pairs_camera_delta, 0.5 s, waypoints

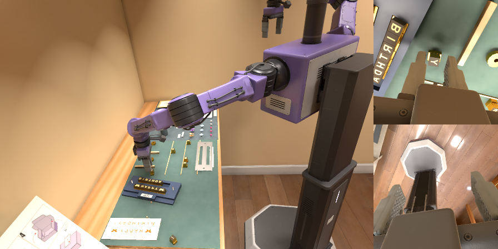R 437 -469 1167, 11 86 50, 83 -36 43, 94. L -175 191 1043, 11 86 50, -3 -50 87, 28. Base. Camera 729, -11 -86 -50

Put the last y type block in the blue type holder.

R: position x=+0 y=+0 z=+0 | L: position x=+4 y=+20 z=+11 rotation rx=+0.1 ry=-0.5 rz=-0.1 | base forward=+0 left=+0 turn_left=+0.0
